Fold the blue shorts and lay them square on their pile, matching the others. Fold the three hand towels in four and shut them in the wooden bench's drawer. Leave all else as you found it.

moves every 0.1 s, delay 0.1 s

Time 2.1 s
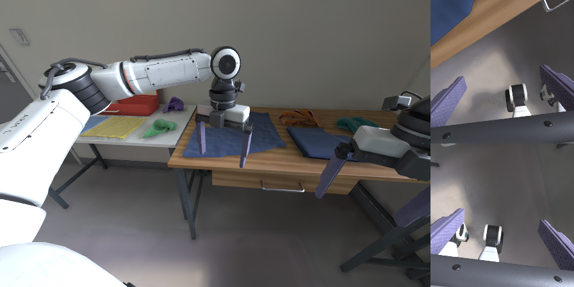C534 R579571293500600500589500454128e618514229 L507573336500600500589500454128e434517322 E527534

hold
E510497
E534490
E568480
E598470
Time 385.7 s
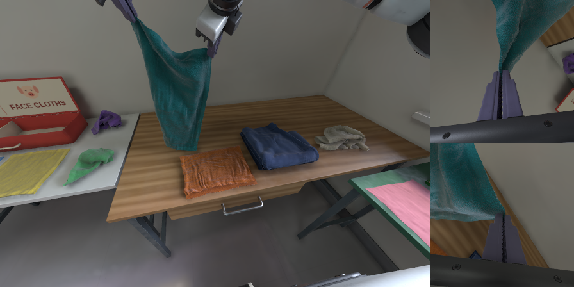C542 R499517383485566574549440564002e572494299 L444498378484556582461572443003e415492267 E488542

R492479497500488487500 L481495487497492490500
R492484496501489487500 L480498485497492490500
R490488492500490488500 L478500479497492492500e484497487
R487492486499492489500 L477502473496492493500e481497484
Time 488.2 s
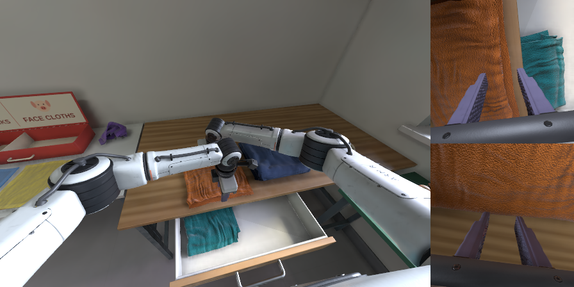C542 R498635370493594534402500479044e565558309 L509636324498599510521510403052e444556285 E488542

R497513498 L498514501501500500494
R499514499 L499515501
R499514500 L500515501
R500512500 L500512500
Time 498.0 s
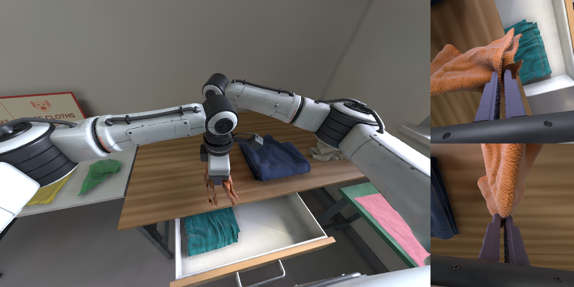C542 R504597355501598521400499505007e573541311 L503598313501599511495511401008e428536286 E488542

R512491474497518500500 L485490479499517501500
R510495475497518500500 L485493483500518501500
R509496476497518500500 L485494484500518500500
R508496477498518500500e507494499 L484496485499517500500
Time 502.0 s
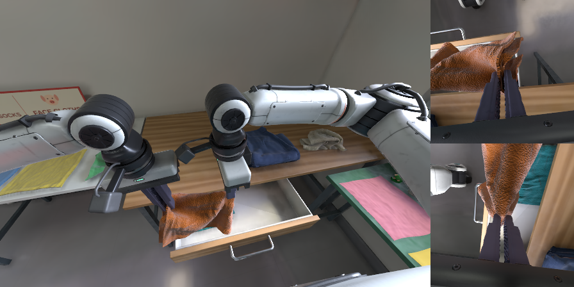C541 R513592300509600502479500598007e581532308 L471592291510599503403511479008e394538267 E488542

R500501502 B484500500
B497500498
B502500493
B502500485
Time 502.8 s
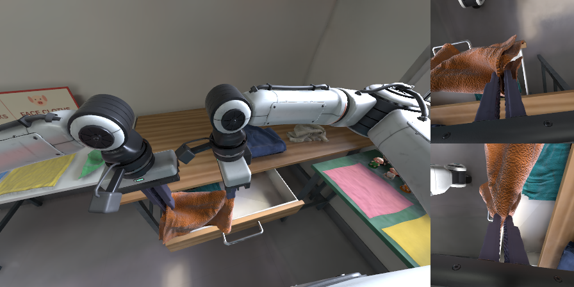C542 R513592300509600502479500598007e582532308 L472592291510599502403511479008e395537270 E488542

B500500452
R501500500 B501500446
B501500440
R501500500 B501500435
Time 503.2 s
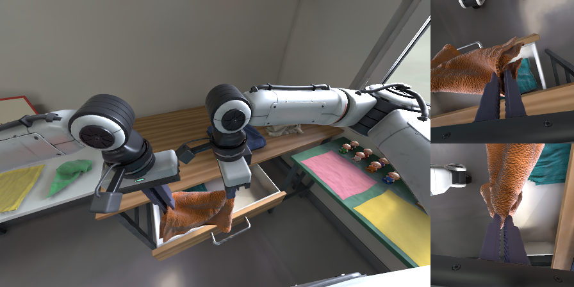C542 R513592300509600502479500598007e583532308 L472592291510599502403511479008e395537271 E488542

L501500500 B501500431
B501500428
R500500500500501500500 B502500424
B502500421
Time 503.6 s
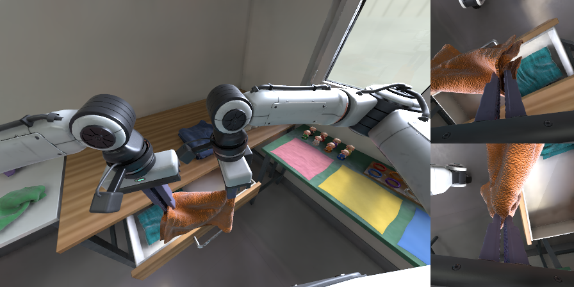C542 R513592300509600502479500598007e584532307 L472592291510599502403510479008e396538272 E488542

B501500419
B501499418
B502499417
B502500416
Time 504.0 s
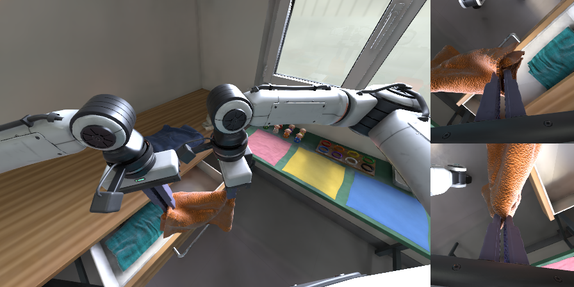C541 R513592300509600502480500598007e584532307 L472592291510599502403510479008e396538273 E488542

B501500416
B501500418
B501500419
B501500421
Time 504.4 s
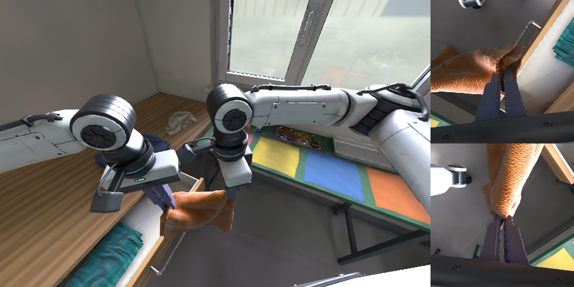C541 R513592300509600502480500598007e584532307 L472592291510599502403510479008e396538272 E488542

B502500424
B502500428
B501500432
B501500436
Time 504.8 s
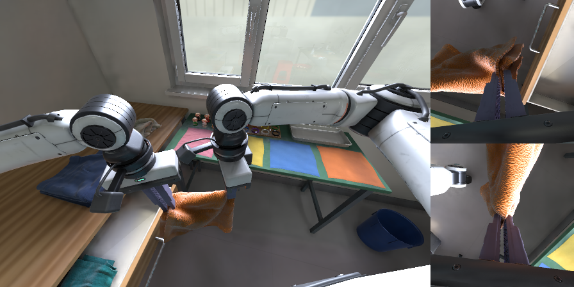C542 R513592300509600502480500598007e584532307 L472592291510599502403510479008e395537272 E488542

B501500440
B501500446
B501500452
B501500458
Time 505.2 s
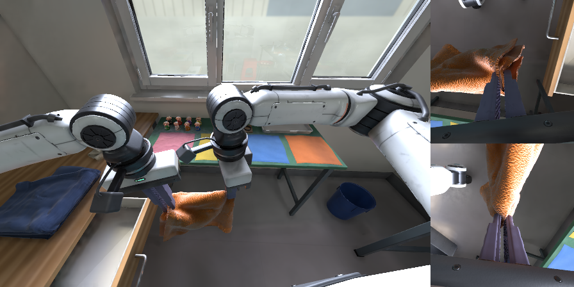C542 R513592300509600502480500598007e583532308 L472592291510599502403510479008e395537271 E488542

B500500464
L499500500 B500500471
R499500500500500500500 B500500478
B501500485
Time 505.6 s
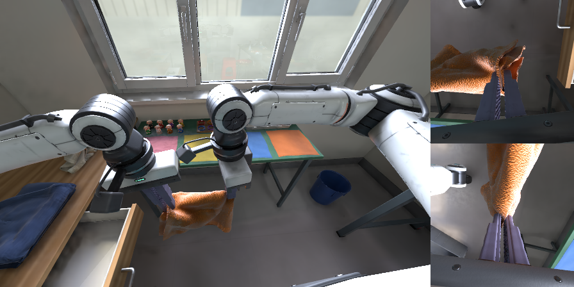C541 R513592300509600502480500598007e582532309 L472592291510599502403510479008e394538270 E488542

R499500500 B501500492
B503500497
B510500500
B522500500
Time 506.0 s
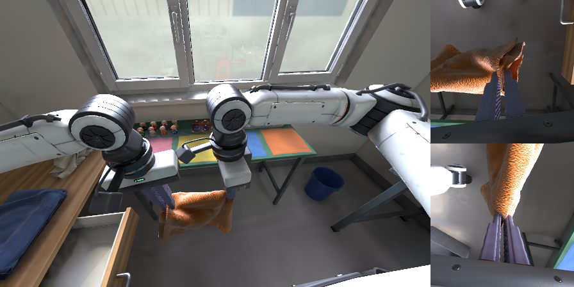C541 R513592300508600502479500598007e581532311 L472592291510599503403510479008e393538270 E488542

B534500500
L499501502 B544500500
B552500500
B558500500
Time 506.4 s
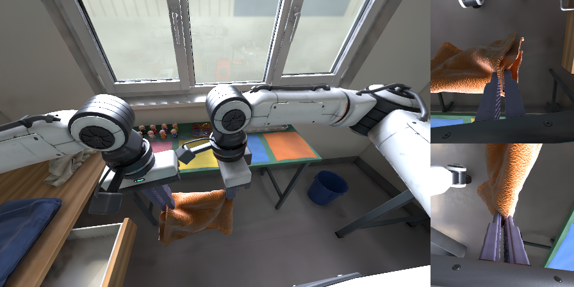C541 R513592300509600502479500598007e580532313 L471592291510599503403511479008e393538272 E488542

L500500501 B562500500
B564500499
B565500499
B563500500
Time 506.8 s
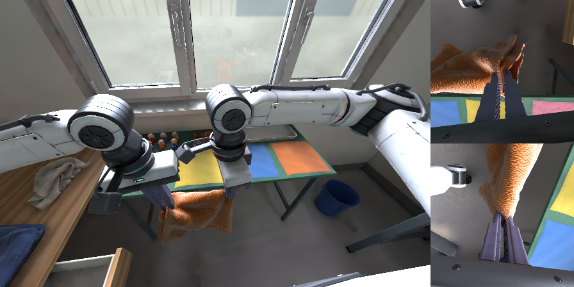C542 R513592300509600502479500598007e580532313 L471592291510599502403511479008e393538272 E488542

B559500500
B552500500
B544500500
B534500500
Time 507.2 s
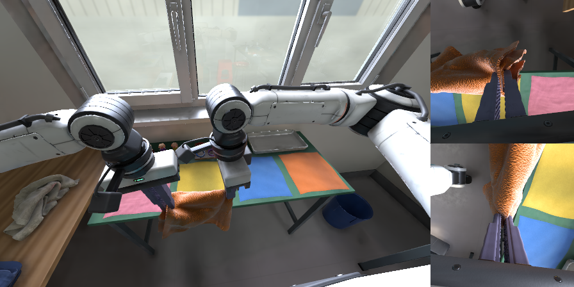C542 R513592300509600501479500598007e581532311 L472592291510599502403511479008e393537270 E488542

B524500500
B513500500
B504500501
B499500506
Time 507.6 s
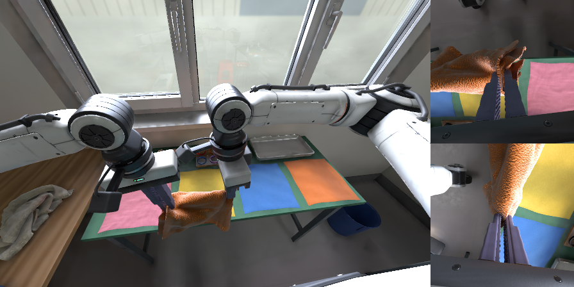C542 R513592300509600501479500598007e581532309 L472592291510599502403511479008e394537268 E488542

B499500513
B500500521
R499500501 B501500528
B501500535
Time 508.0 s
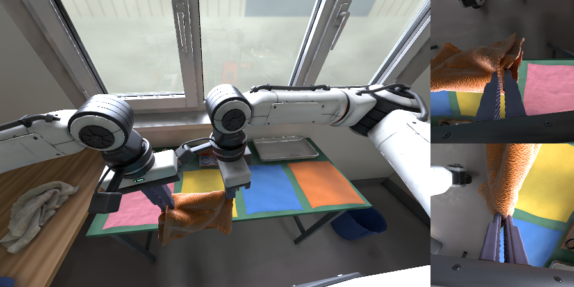C542 R513592300509600502479500598007e580532311 L472592291510599502403510479008e393538267 E488542

B501500541
B501500547
L499500500 B502500553
R499500500500499500500 B502500558
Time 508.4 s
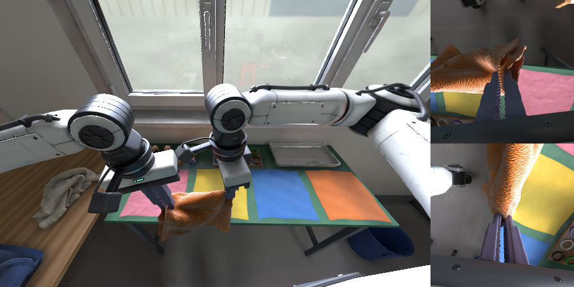C542 R513592300509600502480500598007e581532310 L471592291510599502403510480008e393537269 E488542

L499500499500499500500 B501500563
B501500568
B501500572
B501500575
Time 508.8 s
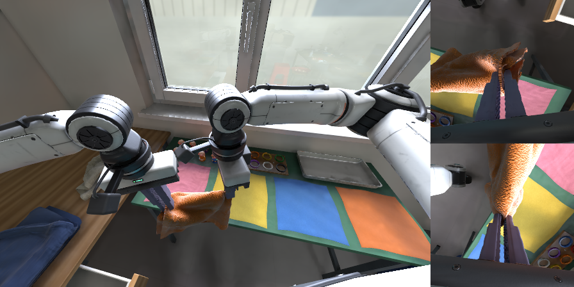C541 R512592300509600502479500598007e578532312 L471592291510599503403511479008e391538265 E488542

B501500578
B501500580
B502500582
B502500583
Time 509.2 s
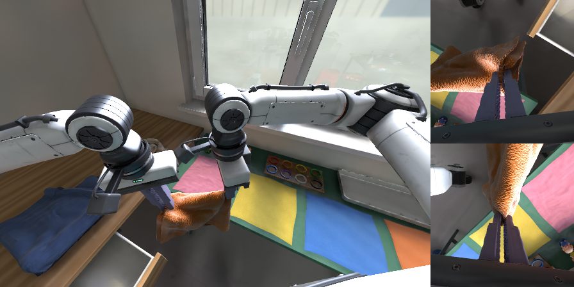C542 R512592300509600501479500598007e577532312 L471592291510599503403511479008e391538265 E488542

B502500584
B501500584
B501500583
B501500581
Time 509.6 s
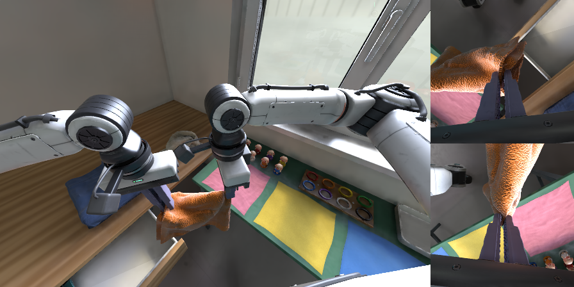C542 R512592300509600501479500598007e577532312 L471592291510599503403511479008e391538265 E488542

B502500579
B502500576
B501500573
B501501570
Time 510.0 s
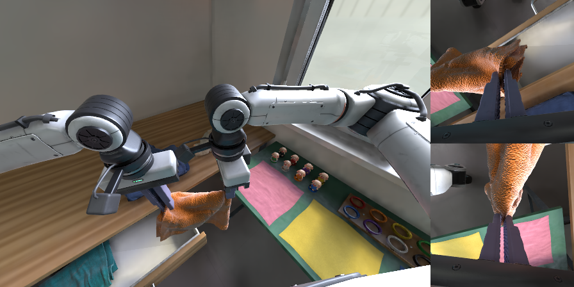C542 R512592300509600501479500598007e578532312 L471592291510599503403511479008e392538265 E488542

B501501566
B501500561
B501500555
B501500550
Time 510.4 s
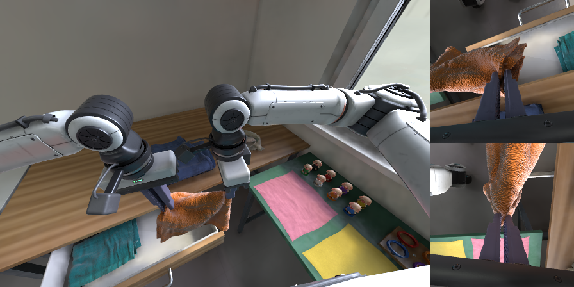C542 R512592300509600501479500598006e579532311 L471592291510599503403511479008e392538266 E488542

B501500544
L500500501 B501500538
R501500500 B500500531
L501500500 B500500524
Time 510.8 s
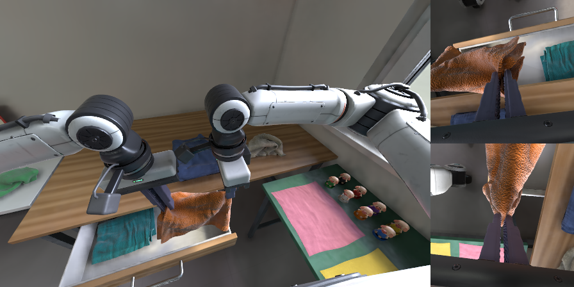C542 R512592300509600502479500598006e580532310 L471592291510599503403511479008e393538267 E488542

B500500517
R501500500 L501500500 B500500510
hold
hold
